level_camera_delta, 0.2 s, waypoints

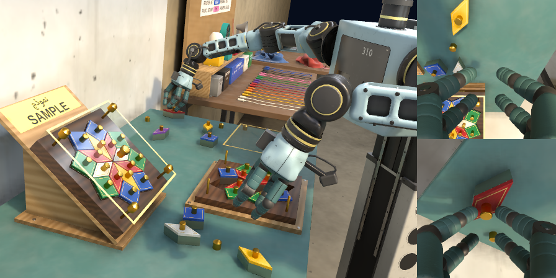R -95 470 1557, -36 91 -22, 53 0 -85, 19, tips 18 -17 131, 19 18 131, -19 18 131, -19 -18 131. L 109 347 634, -41 91 11, -26 0 -97, 21, tips 19 19 131, 19 -19 131, -19 -19 131, -19 19 131. Base. Camera 522, 4 36 93, 99 -10 0

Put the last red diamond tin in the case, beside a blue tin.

R500499500500500500489t500505500i500495500m500496501r500505500 L500500500500500500501t500500499i500500500m500500500r500500500 B500499501
